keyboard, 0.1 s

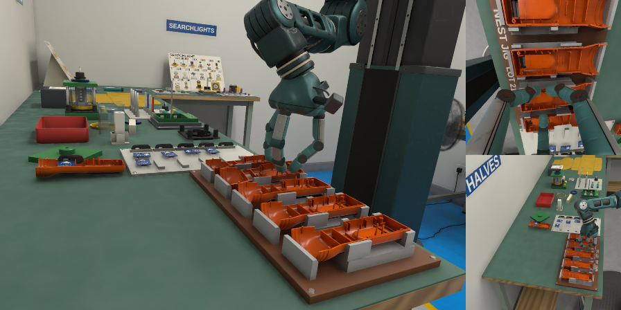R 108 165 564, -7 100 -3, -99 -6 12, 40, tips 0 -14 152, 12 7 152, -50 29 152. Base. Camera 225, 2 27 96, 100 -8 0

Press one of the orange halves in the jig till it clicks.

> a5 r7 w7 e6
